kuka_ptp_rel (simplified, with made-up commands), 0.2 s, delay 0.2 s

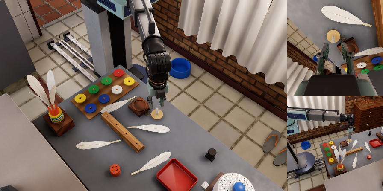R joints 33 91 145 145 0 -91 -3, 677 -409 83, -1 0 -100, -50 -87 0, 36. Torso joints 693. Base. Camera 1089 -887 915, -45 44 -78, 70 72 1

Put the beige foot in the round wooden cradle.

GRIP(36.3)
